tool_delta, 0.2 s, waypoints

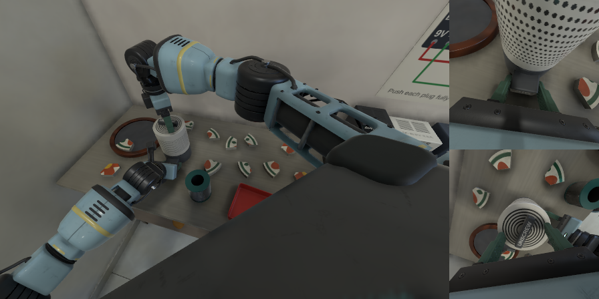R -200 402 450, 1 100 -1, 45 -1 -89, 80. L -209 564 377, 9 71 70, 99 1 -13, 50. Base. Head -30 51. Camera 1351, 0 78 63, 100 0 0

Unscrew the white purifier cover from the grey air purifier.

R501500501500500554461 L500500500500499500490 B500500500 E500500
